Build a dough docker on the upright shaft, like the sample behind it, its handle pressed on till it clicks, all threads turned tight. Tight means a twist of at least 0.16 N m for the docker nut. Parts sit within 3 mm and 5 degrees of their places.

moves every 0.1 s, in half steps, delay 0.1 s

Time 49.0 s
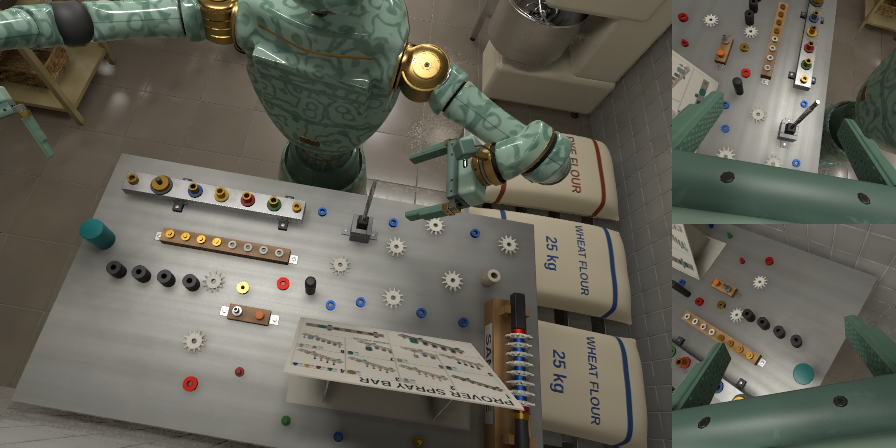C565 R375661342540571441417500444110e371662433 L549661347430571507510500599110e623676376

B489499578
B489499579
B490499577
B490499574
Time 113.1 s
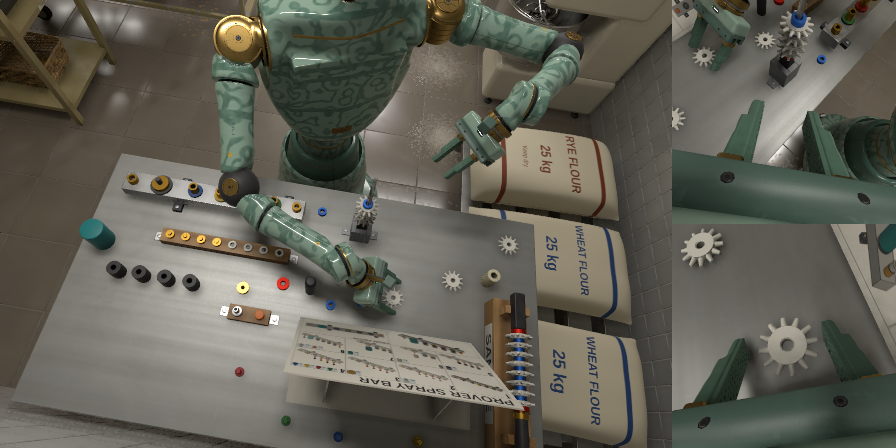C565 R556750316569571484478500402070e459708367 L573698379436571470459501591038e650676452

R500498500
R500496500500500500460
R500496500500500500460
R500498500500500500460
R500498500500500500490
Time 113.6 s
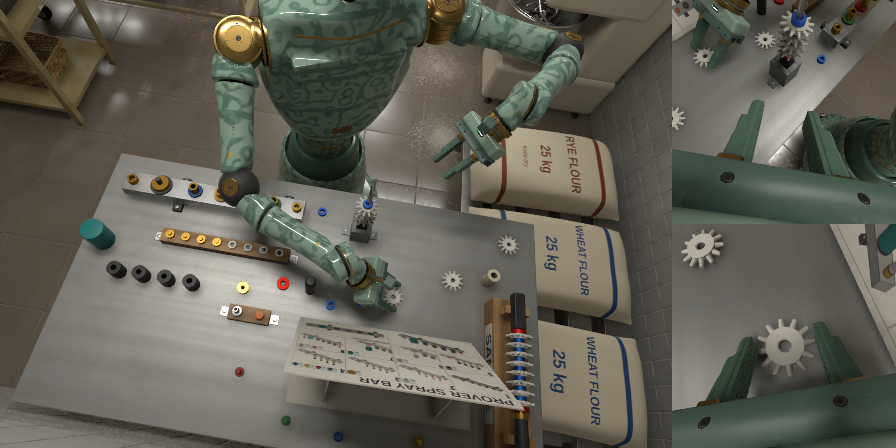C565 R556750316569571484478500402055e459708367 L573698379436571470459501591038e650676452

R500496500500500500490
R499480503500500500490
R497458503
R493430510
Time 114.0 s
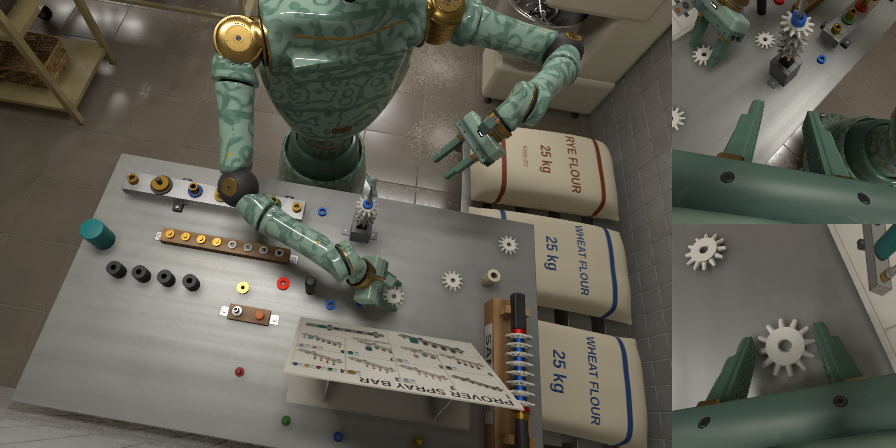C565 R556747316569571484478500402055e459707367 L573698379436571471459501591038e650676452

R488412518500498500500
R481402526500494500500
R476402530500492500500
R477402532
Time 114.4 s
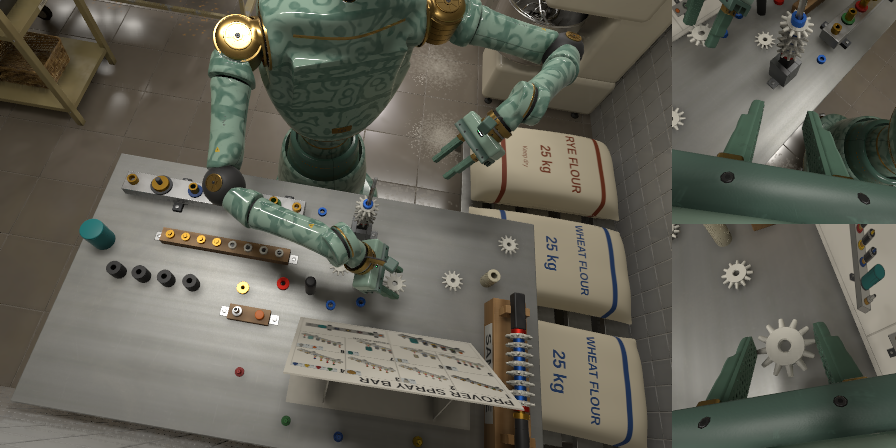C565 R553728321569571485480499402055e452700363 L573698379436571471459501591038e650676452

R478402534502494499500
R476400535503492501500e475458489
R476400535503492501500
R475400533500494500500
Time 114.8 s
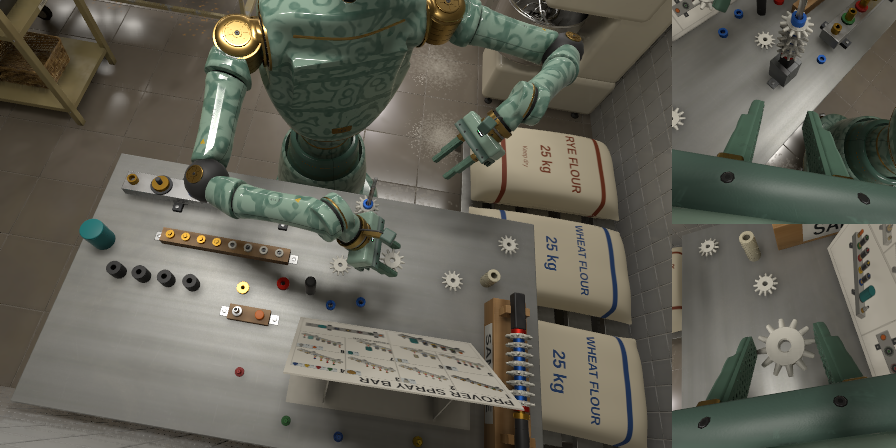C565 R548707328570571489485499401055e446691361 L573698379436571471459501591038e650676451

R475400533500494500500
R476400535502492499500
R475402537502492499500
R473404543500490500500
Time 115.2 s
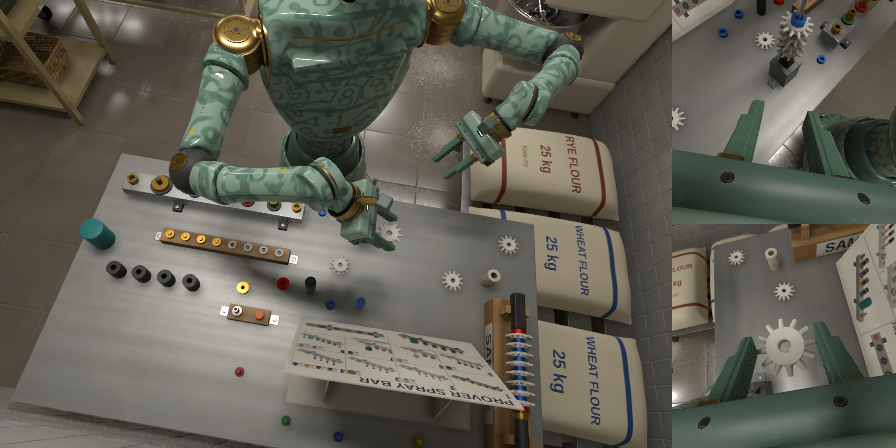C565 R542686335570571492489499401055e441680359 L573698379436571470459501591038e650676451

R469412553500486500500
R463436569502480499500
R460464581502476499500
R472492580502474499500
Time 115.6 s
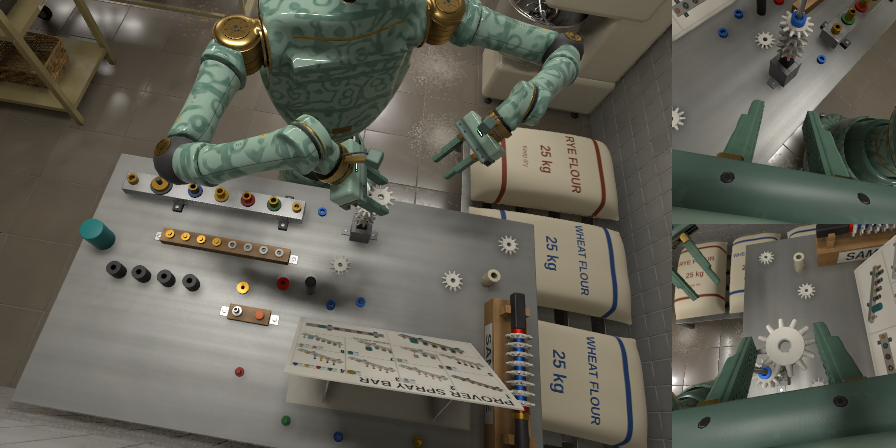C565 R535671348571570500501499400055e437671360 L573698379436571471459501591038e650676451

R490514570501476502500
R509522549501484502500
R519522527502492499500
R515512513
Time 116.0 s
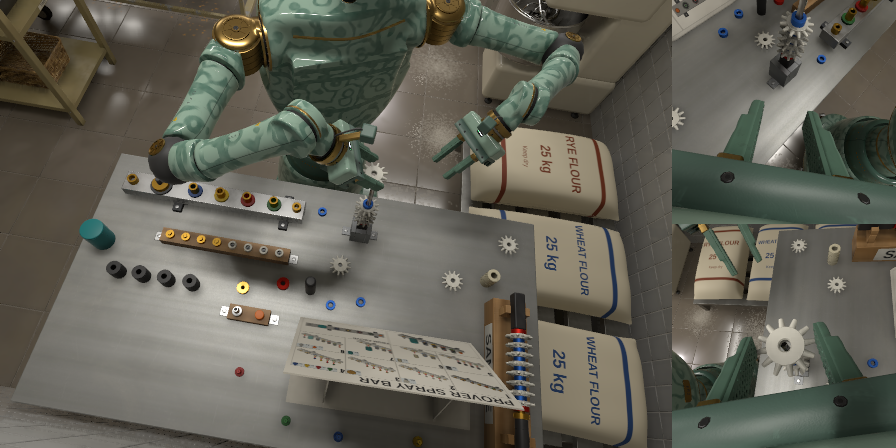C565 R534674360570571510514499401055e434673361 L573698379436571470459501591038e650676451

R506504504
hold
hold
L492508486
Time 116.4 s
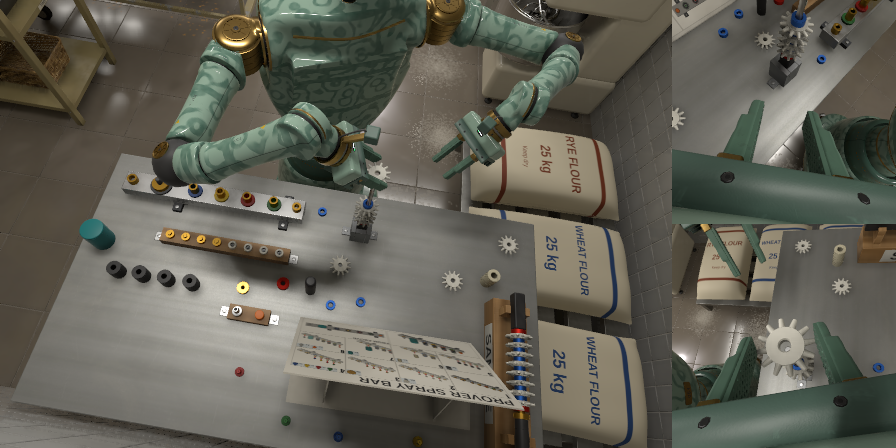C565 R535675361570570511515500401055e435674360 L573698379436571470459501591038e650676451

R498498501 L479518468500498500500
L465530446
L456538430500496500500
L451542424500494500500
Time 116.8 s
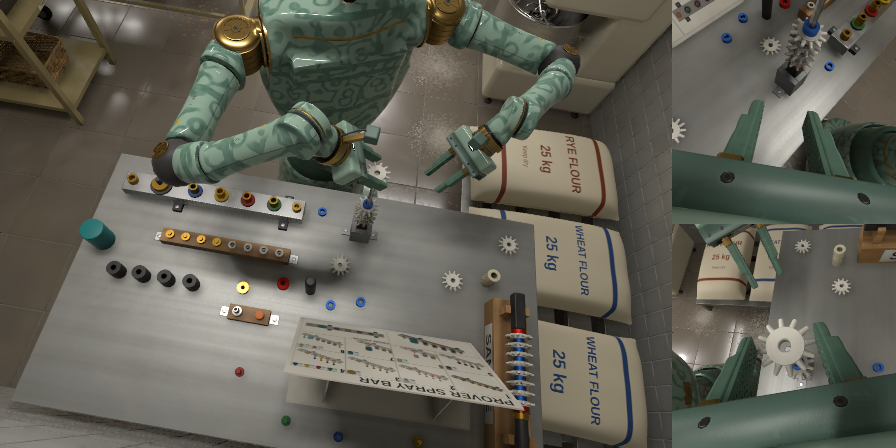C565 R535675361570571510515500401055e435674360 L568703370436571470458500591038e647679444

L450544422
L449544420500496500500
L449544420498494501500
R500508500 L450546422498494501500e447516434
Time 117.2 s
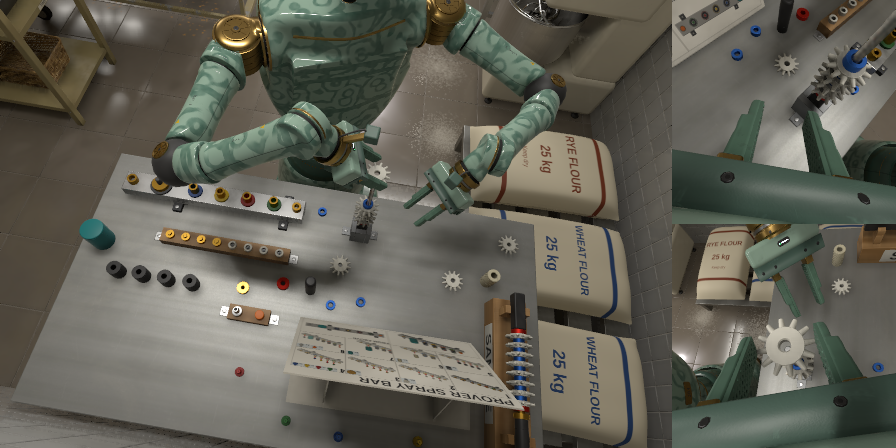C565 R535675361570571510515500401055e435674360 L557712353437571469455499590038e638684427

R500518500 L450546422497494499500e441516437
R498526501 L451544419499494498500
R498534501 L449544420500494500500
R499554503 L449544420
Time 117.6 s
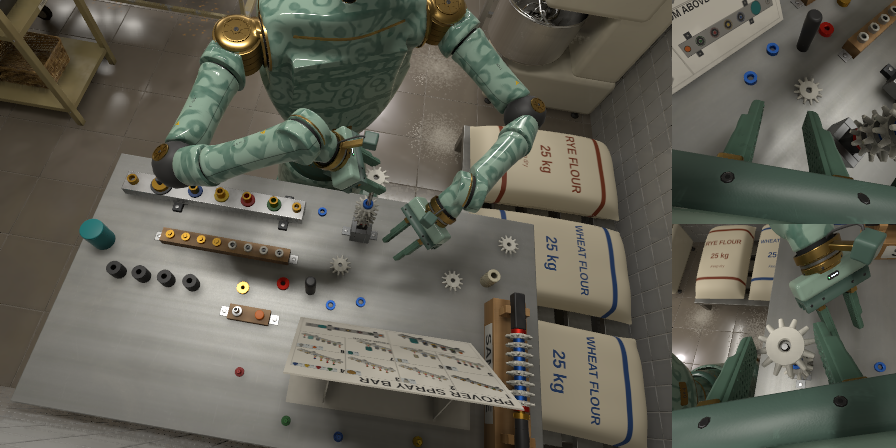C565 R535679361570570510515500401055e434676361 L546722335438571467452499588038e625688413

R499576503 L452546421497494499500
R498588501 L452550423497494499500
R499588503 L456552430
R499570503 L470548452497496499500
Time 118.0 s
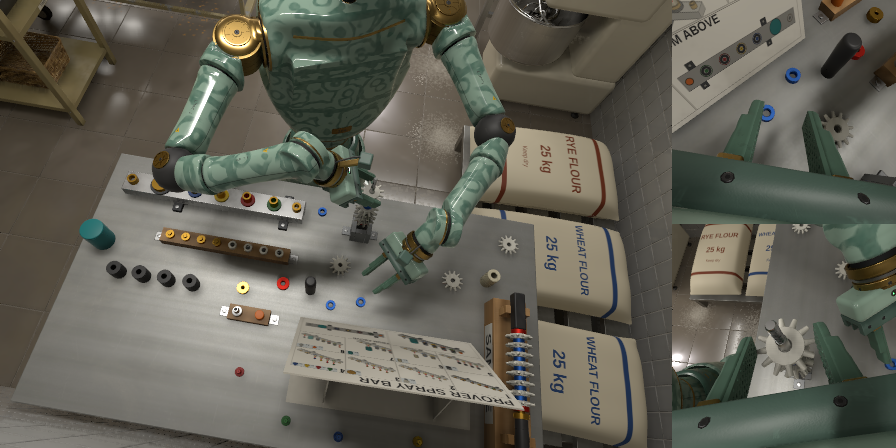C565 R535696361570570511515500401055e431685363 L535733318439571465450499587038e607692401

R499546503 L487540475
R501522502 L499522492
R501508502
L500498500
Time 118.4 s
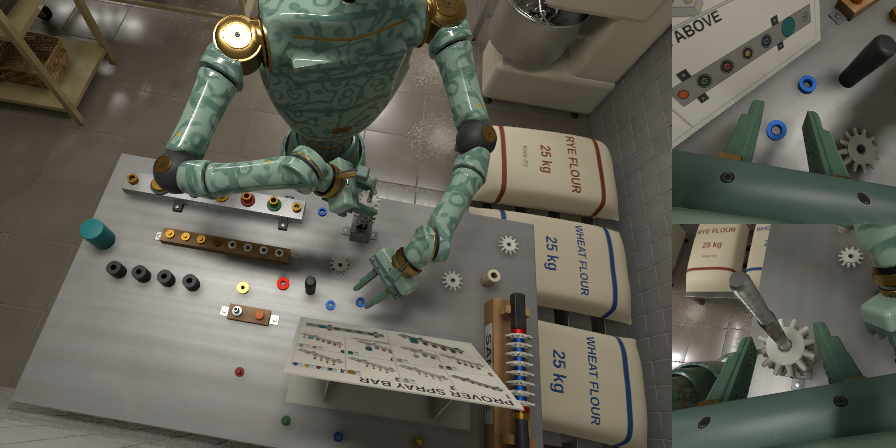C565 R535705361570570510515500401055e429691365 L532740313439571464449500586038e596695398

hold
R498498501498500501515
hold
hold
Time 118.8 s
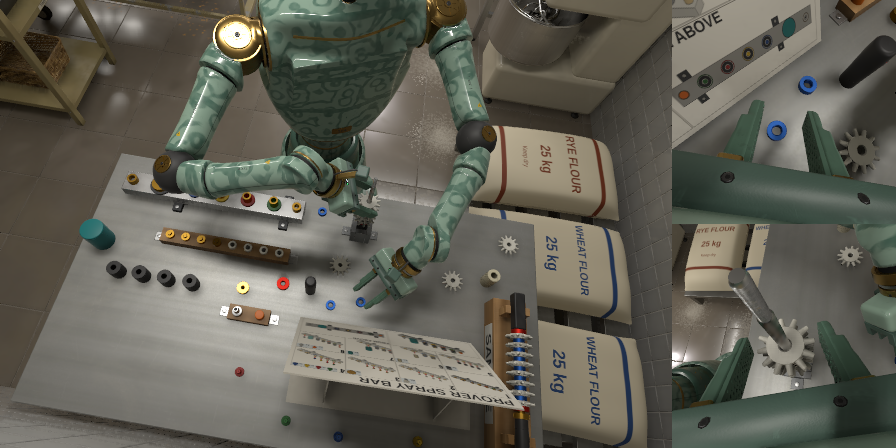C565 R535705361570571510515499401063e429691365 L532740313440571464449501586038e596695398

R501498502
R498496501 L501502502
R482490499 L501516502
R461482496 L503530501
R431476492 L503536501
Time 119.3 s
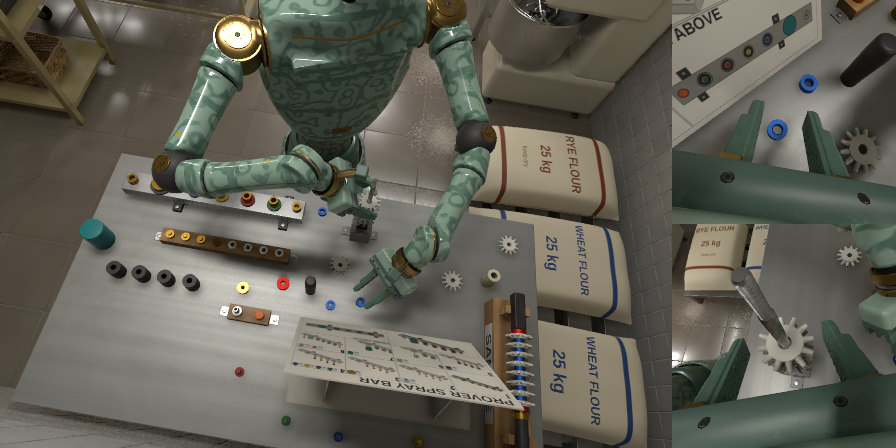C565 R534704361570571510515499401070e428690366 L532742313440571464449501586038e596696398

R407474487 L503536501
R396480487 L501532502
R393486486503498501500 L499526503
R391490487 L501516502
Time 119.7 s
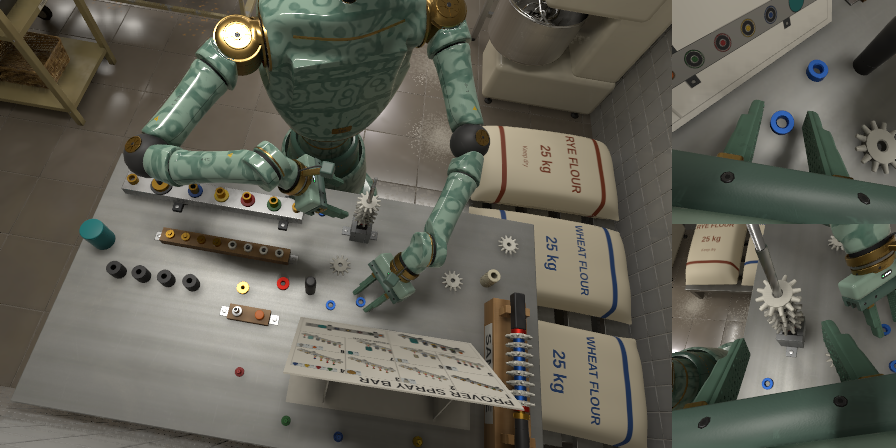C565 R515699358570571509515498401070e412686373 L533749313439571464449501586038e594700399

R396492487
R417494491500500500500
R442494493
R472498497
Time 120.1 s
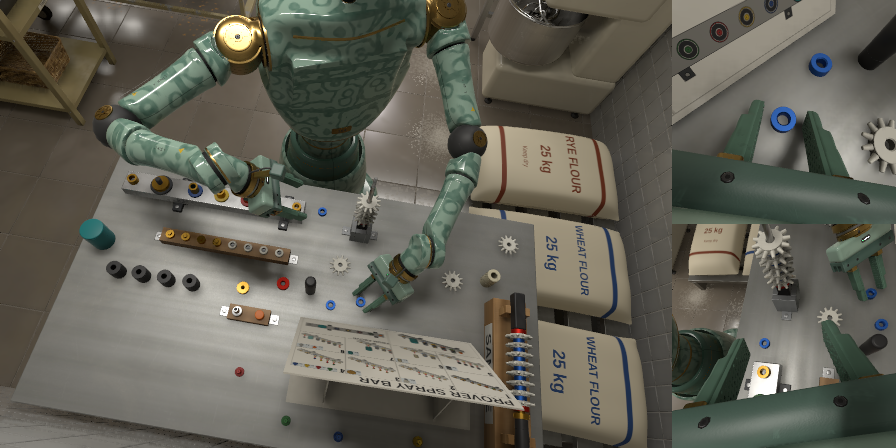C565 R494698355570571510515499401070e397681386 L533751313439571464449501586038e593701399

R491500500
hold
hold
L498498501500500500462
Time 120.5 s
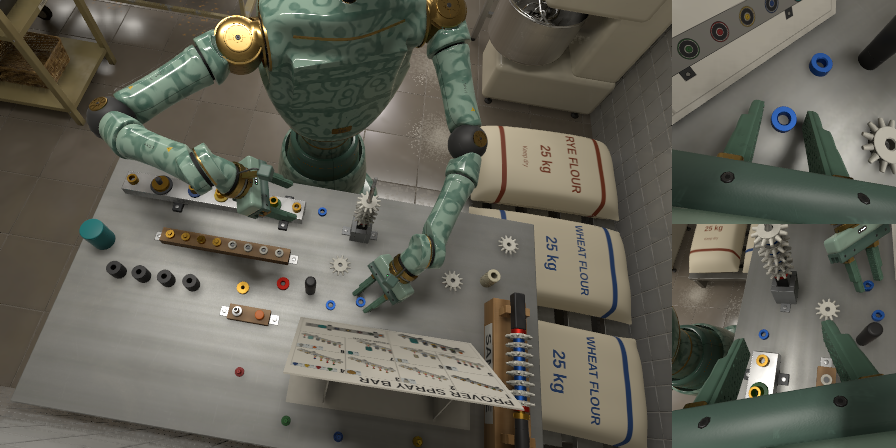C565 R491698355570571510515499401070e395680389 L533751313440571464449501586038e593701399

hold
hold
hold
L501496502
L501480502
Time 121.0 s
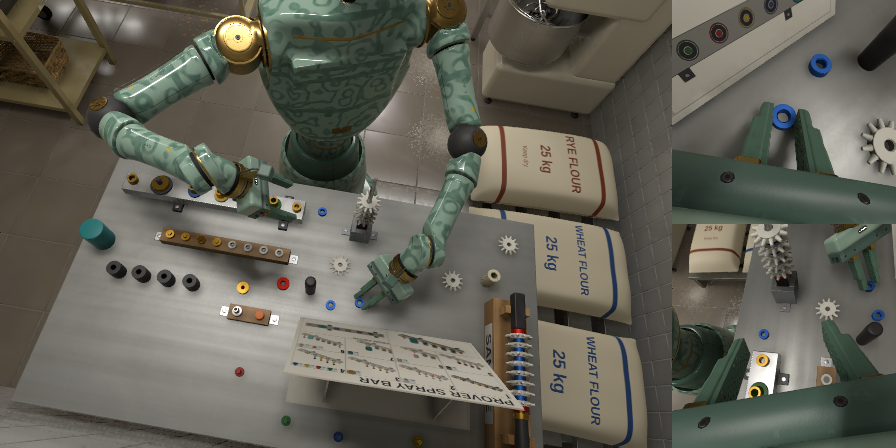C565 R491698355570571510515499401070e395680389 L533751313439571464449500586021e593701399

L504456505500498500500
L513432514500492500500
R501498502 L525414526501484502500
L534408537501478502500
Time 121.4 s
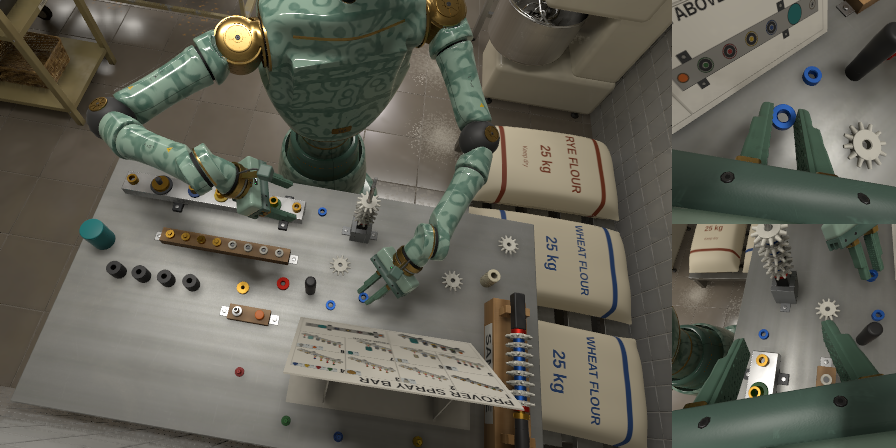C565 R491698354570571510515499401070e395680389 L534743315441571462446501584021e599697400

L540410546500476500500
L541412547500476500500
L538412551501478502500
L531410554501484502500
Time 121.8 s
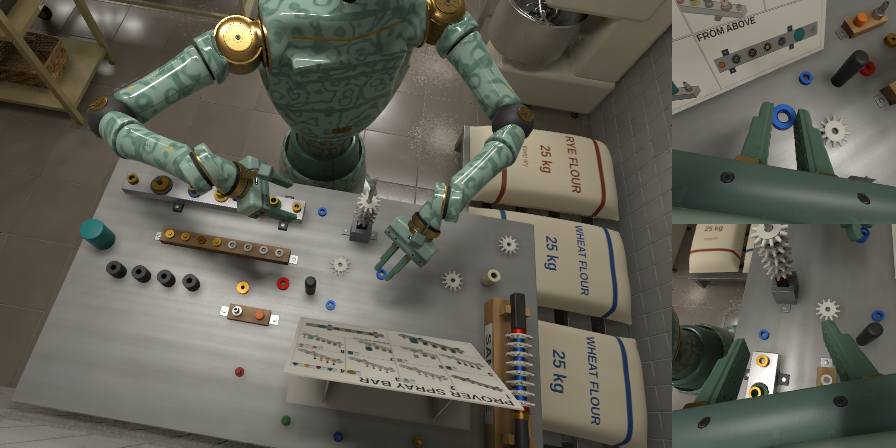C565 R491698355570571510515499401070e395680389 L543721325450571450430501572021e616688406

L522410558
L510412561502502499500
L503412565502510499500
L491414568502520499500
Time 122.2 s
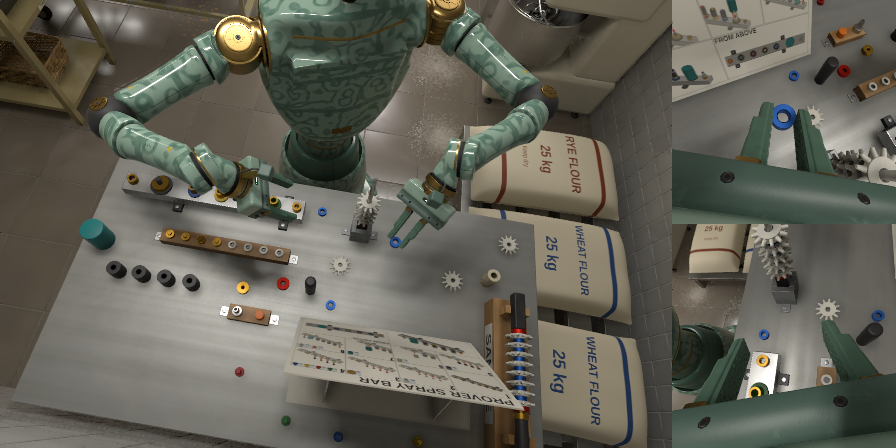C565 R491698355570571510515499401070e395680389 L547703338451571449428501569021e627678412

L482416572500526500500
L475416572500532500500
L473420571503534501500
L465430564503534501500
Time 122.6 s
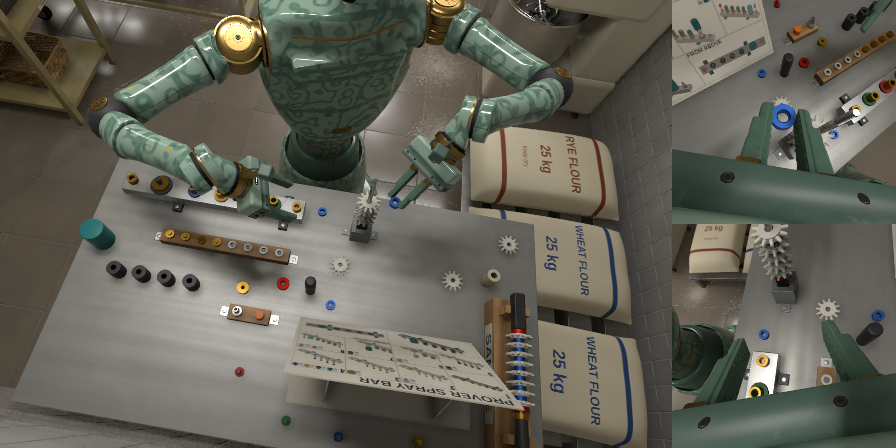C565 R491698355570571510515499401070e395680389 L544687351444571457440501580021e631669415

L461446550500530500500
L460472529500520500500
L462494508500510500500
L476502500
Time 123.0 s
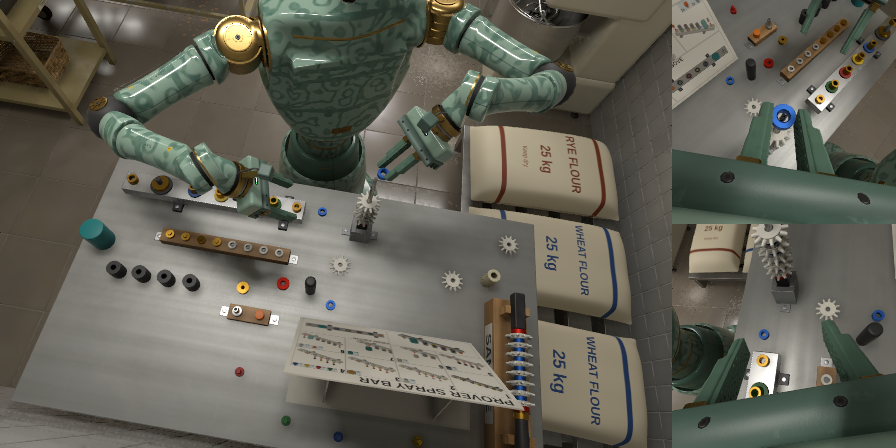C565 R491698355570571510515499401070e395680389 L536676361436571470458500591021e628664413

hold
hold
hold
R505498498501494502500 L503506501
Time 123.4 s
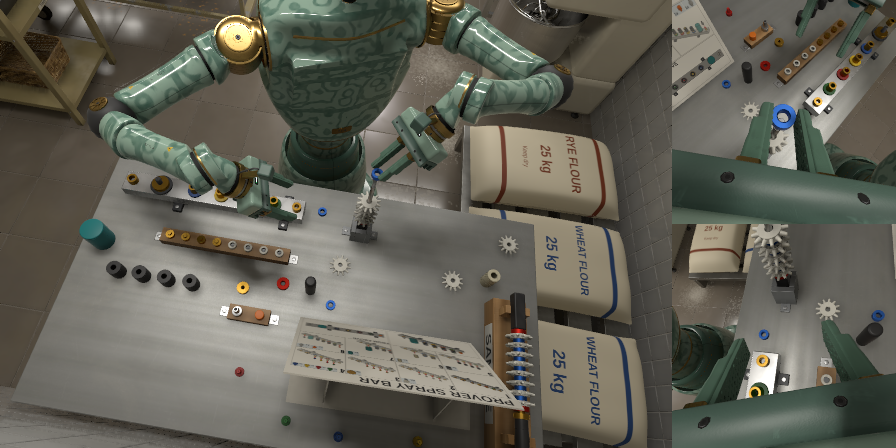C565 R491697355570571510515499401070e395680389 L534676361436571470458501591021e626664411

R513498494499484503500 L503516503
R525502491498474505500 L505522502
R533510490499468507500 L503528501
R534520487499466507500 L500548500
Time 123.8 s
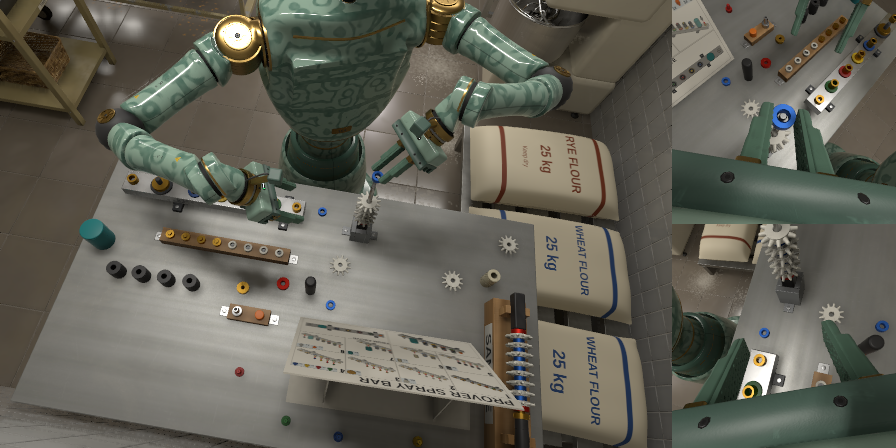C565 R493698353567572518526499404070e400681383 L534679361436571470458501591021e627665412

R534528487497464508500 L498570501
R534536487494464507500 L500582500
R533542485494464507500 L503584501
R533546485494464507500 L501566502
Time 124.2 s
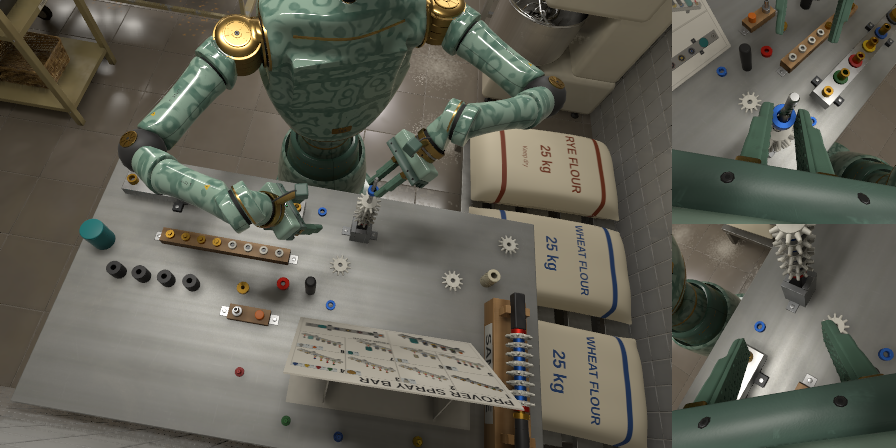C565 R502705350554577534554499416070e413683372 L534695361436571471459500591021e629673413

R533546485494464507500 L499544503
R531546486494464505500 L499522503
R530546484494464505500
R532548484494464505500 L500500500
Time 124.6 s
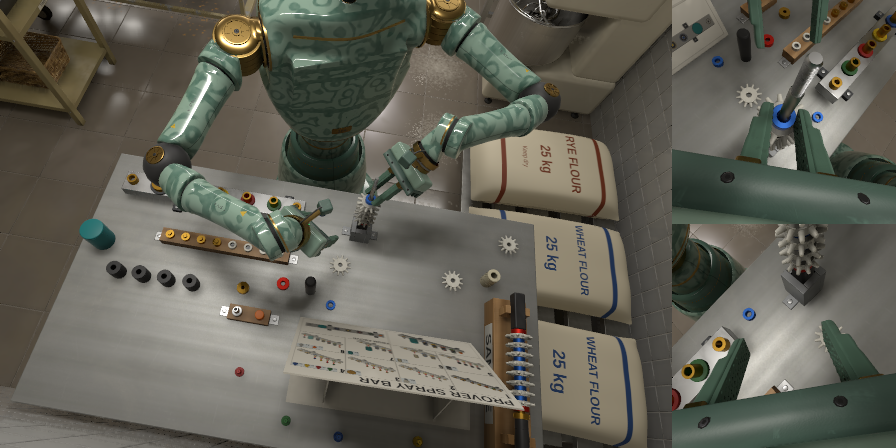C565 R509715346540580545575499434070e427683364 L534704361436571470459500591021e629680415

R532548484492464506500
R531548482491464504500
R531546482493464503500
R531550482493464503500
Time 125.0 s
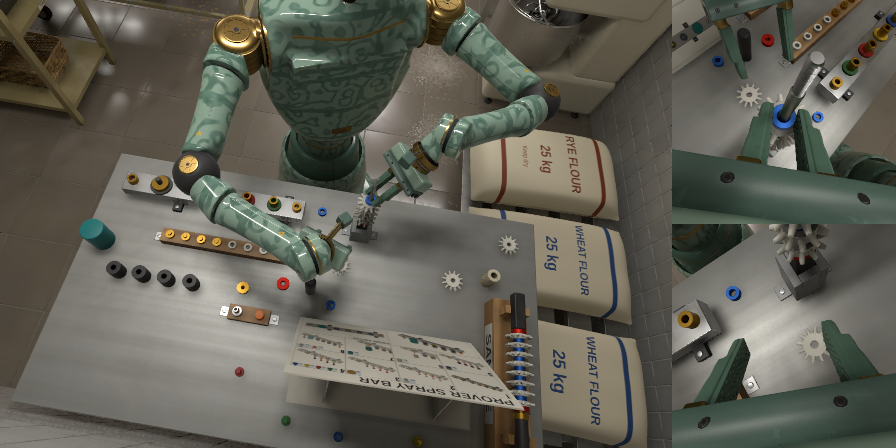C565 R515725343526583549589500454070e443681359 L534704361436571471459500591021e629680415

R529552482490466502500 L501498502
R521552488492476501500
R510546493496486500500
R504528498
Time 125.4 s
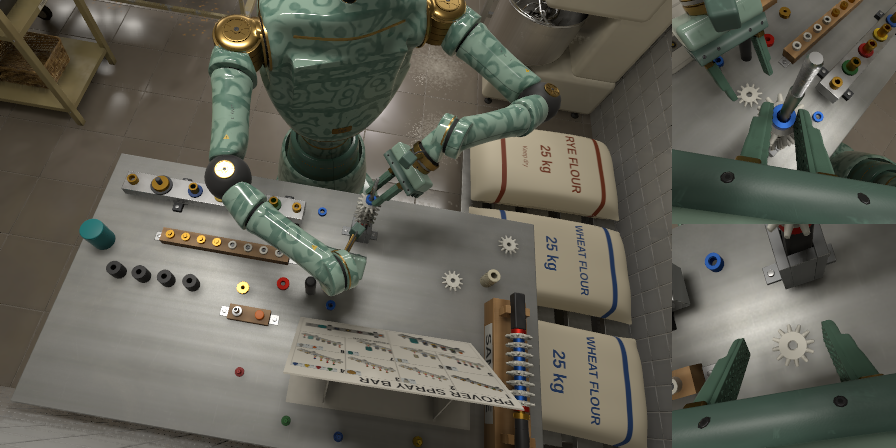C565 R522737339511586549597500478070e458682358 L534704361436571470459500591021e629680415

hold
R500498500498500501500
hold
L500500500500500500517
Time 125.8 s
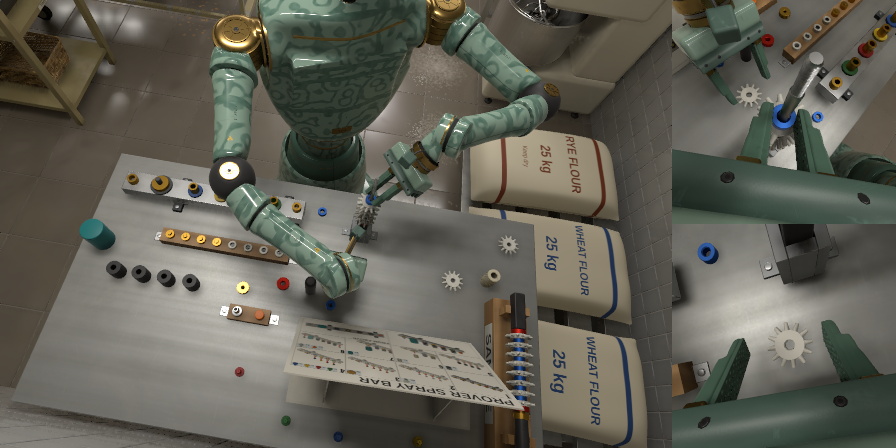C565 R522740339511587549598500479070e460683358 L534704361436571470459500591021e629680415

hold
L499498503
L499498503
R499502503 L503496503
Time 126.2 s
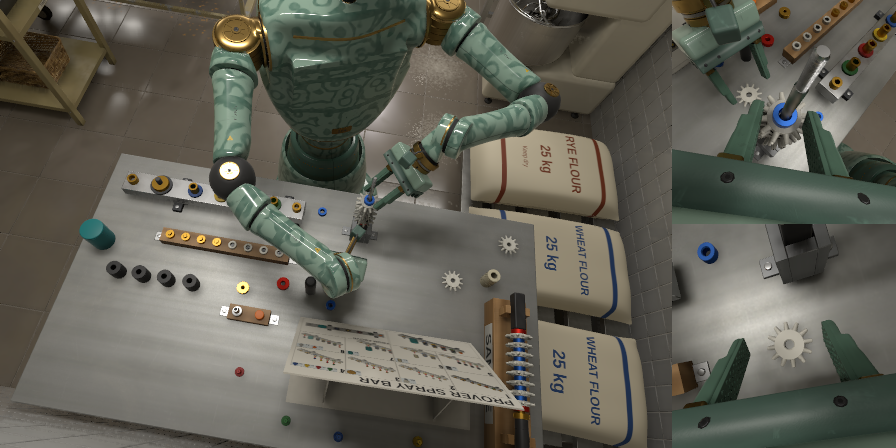C565 R522740339511587549598500479070e460683358 L534704361436571471459500591038e629680415

R499514503500502500500 L517492508
R501528502500504500500 L533484516
R501536502500504500500 L558478527
R500538504 L580474537
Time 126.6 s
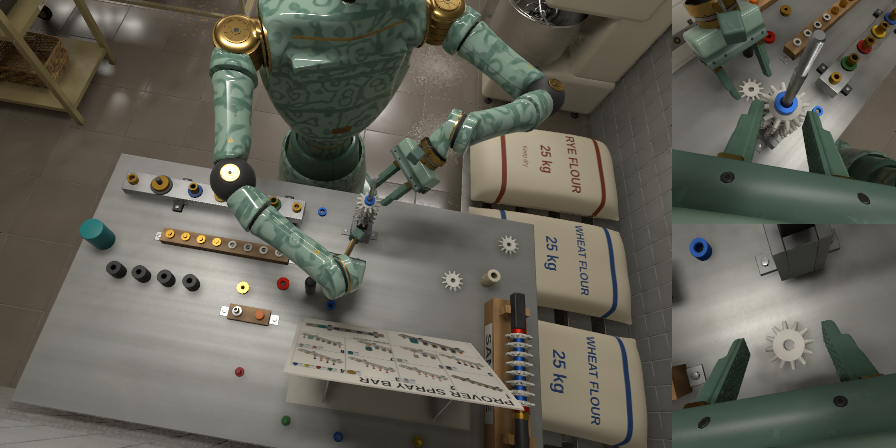C565 R522744339512587549597500477070e460685358 L540702363436571470458501591038e632679418

R499532503 L591480543
R501526502 L595490545
R500514500 L594494544
L591496543
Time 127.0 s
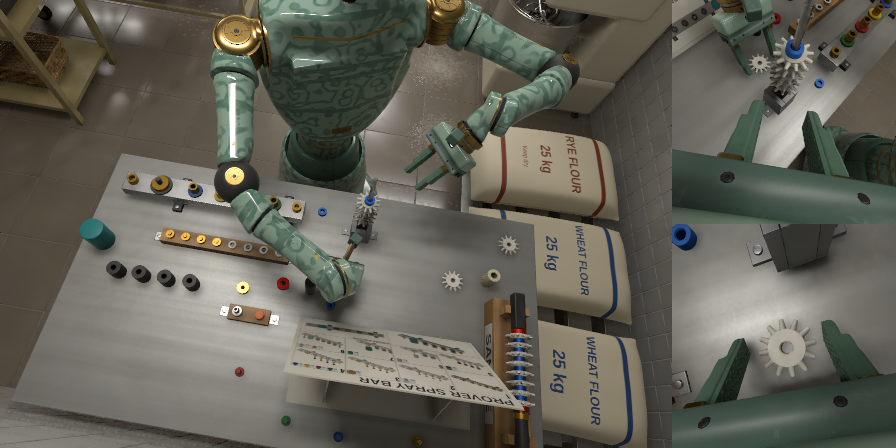C565 R522751339512586549597500477070e462689359 L559698373436571470458501591038e644677435

L572496534
L548498525
L523500512
L506500504
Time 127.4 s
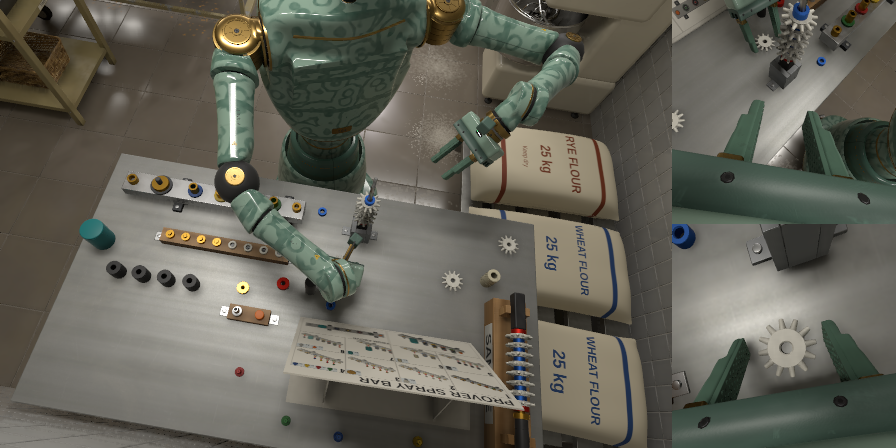C565 R522751339512587549597500477070e462689359 L573697379436571470458500591038e650676451

hold
hold
R501500502500502500460
R501500502500502500460
R498498501500500500460
